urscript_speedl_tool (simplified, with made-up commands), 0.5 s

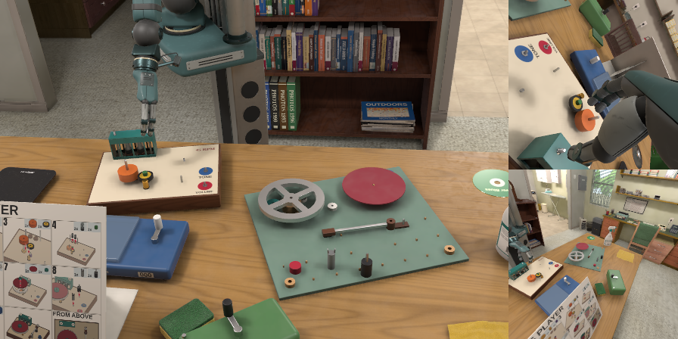R -333 765 1340, -23 97 -9, 16 -5 -99, 64, tips 15 8 125, 24 86 126, 7 86 126. Base. Camera 924, -4 57 82, 100 6 0

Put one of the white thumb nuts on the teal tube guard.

speedl(in_tool([0.182, 0.134, 0.005, -0.10, 0.42, 0.18]), a=5)
rq_move(79)
set_thumb([0.000, 0.000, 0.000])
set_index([0.000, 0.000, 0.000])
set_middle([0.000, 0.000, 0.000])
set_base([0.000, 0.000, 0.000])
